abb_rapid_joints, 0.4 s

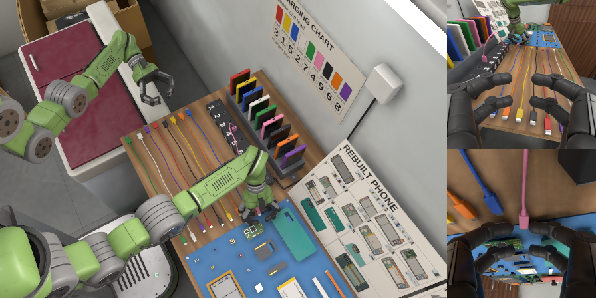R joints -7 23 50 11 13 -116 58, 591 -241 11, -10 -44 -89, 98 -22 -1, 19, tips 19 -17 131, 18 17 131, -18 18 131, -18 -17 131. L joints 38 5 63 15 134 -154 49, 502 256 125, 15 -95 -27, -99 -15 0, 24, tips 18 20 131, 18 -20 131, -18 -20 131, -18 20 131. Torso joints 731. Base. Camera 366 -433 1172, 19 37 -91, 87 -49 -2
T_ROB_R: MoveAbsJ [-7.2,23.1,50.4,11.4,13.2,-115.8,58.3], vmax, fine, tool0;
T_ROB_R: g_MoveTo 18.6;
T_ROB_R: Set_thumb [18.7,-17.3,130.6];
T_ROB_R: Set_index [18.4,17.3,130.6];
T_ROB_R: Set_middle [-18.4,17.6,130.5];
T_ROB_R: Set_ring [-18.4,-17.4,130.5];
T_ROB_L: MoveAbsJ [37.8,5.2,62.6,15.0,134.2,-154.4,49.3], vmax, fine, tool0;
T_ROB_L: g_MoveTo 24.0;
T_ROB_L: Set_thumb [18.4,20.0,130.7];
T_ROB_L: Set_index [18.4,-20.0,131.1];
T_ROB_L: Set_middle [-18.4,-19.8,131.0];
T_ROB_L: Set_ring [-18.4,19.9,130.9];
Set_torso [731.0];
Set_base [0.0,0.0,0.0];

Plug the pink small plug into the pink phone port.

T_ROB_R: MoveAbsJ [-7.7,18.2,54.9,12.4,13.8,-116.8,59.0], vmax, fine, tool0;
T_ROB_R: Set_thumb [18.7,-18.0,130.3];
T_ROB_R: Set_index [18.4,17.0,130.6];
T_ROB_R: Set_middle [-18.4,17.2,130.7];
T_ROB_R: Set_ring [-18.4,-17.1,130.5];
T_ROB_L: MoveAbsJ [37.8,5.3,62.5,15.0,134.2,-154.4,49.2], vmax, fine, tool0;
T_ROB_L: g_MoveTo 23.9;
T_ROB_L: Set_index [18.4,-20.6,131.0];
T_ROB_L: Set_ring [-18.4,19.9,130.8];
Set_base [-0.1,0.0,0.0];
